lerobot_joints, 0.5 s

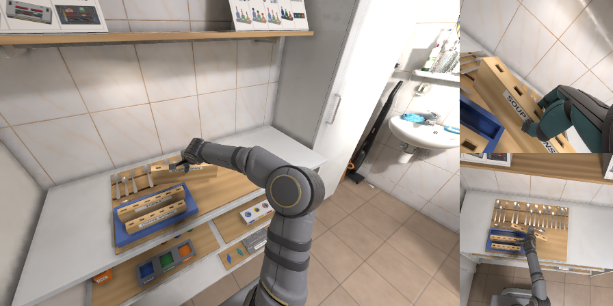R joints 61 32 73 98 -62 31 49, 599 -17 147, 20 8 -98, 97 -14 19, 13, tips 14 21 104, 13 55 105, 5 38 52. Torso joints 450. Base. Head -30 35. Camera 16 114 620, 71 -41 -58, -50 -86 0
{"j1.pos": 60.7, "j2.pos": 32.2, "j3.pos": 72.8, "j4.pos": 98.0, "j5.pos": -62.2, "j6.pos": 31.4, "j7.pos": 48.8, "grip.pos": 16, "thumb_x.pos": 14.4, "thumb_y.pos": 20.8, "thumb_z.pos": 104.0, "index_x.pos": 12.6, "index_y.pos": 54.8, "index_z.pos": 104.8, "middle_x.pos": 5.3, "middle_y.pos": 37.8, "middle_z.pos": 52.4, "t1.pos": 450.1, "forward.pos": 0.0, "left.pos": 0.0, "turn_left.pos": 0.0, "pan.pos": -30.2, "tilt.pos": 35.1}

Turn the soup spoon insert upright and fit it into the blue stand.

{"j1.pos": 37.5, "j2.pos": 29.6, "j3.pos": 65.4, "j4.pos": 95.6, "j5.pos": -70.1, "j6.pos": 36.0, "j7.pos": 61.8, "grip.pos": 0, "thumb_x.pos": 16.4, "thumb_y.pos": 52.8, "thumb_z.pos": 90.0, "index_x.pos": 19.1, "index_y.pos": 24.9, "index_z.pos": 89.9, "middle_x.pos": 5.3, "middle_y.pos": 37.9, "middle_z.pos": 52.3, "t1.pos": 449.8, "forward.pos": -0.1, "left.pos": 0.1, "turn_left.pos": 0.0, "pan.pos": -30.3, "tilt.pos": 35.1}
